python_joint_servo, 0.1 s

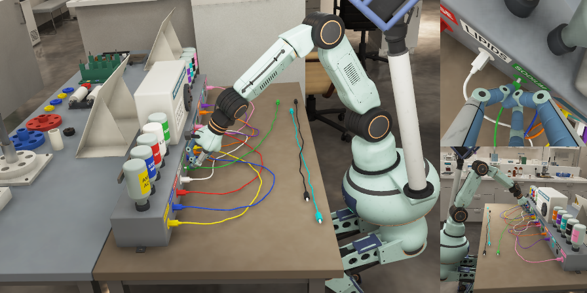R joints -15 8 103 -39 28 135, 596 80 59, 57 -11 -82, -5 -99 10, 5, tips 0 -6 145, -11 -5 126, -6 13 149. Torso joints 12. Base. Camera 560 1313 767, -4 -88 -47, -99 9 -9
arm.servo_j([-0.254, 0.136, 1.804, -0.685, 0.480, 2.357])
arm.gripper.move(0.005)
arm.move_thumb(0.000, -0.006, 0.145)
arm.move_index(-0.011, -0.005, 0.126)
arm.move_middle(-0.006, 0.013, 0.149)
torso.move(0.012)
base.move(0.000, 0.000, 0.000)

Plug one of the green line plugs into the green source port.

arm.servo_j([-0.223, 0.145, 1.757, -0.487, 0.513, 2.106])
arm.gripper.move(0.000)
arm.move_thumb(0.000, 0.009, 0.137)
arm.move_index(-0.010, -0.006, 0.127)
arm.move_middle(0.004, -0.004, 0.141)
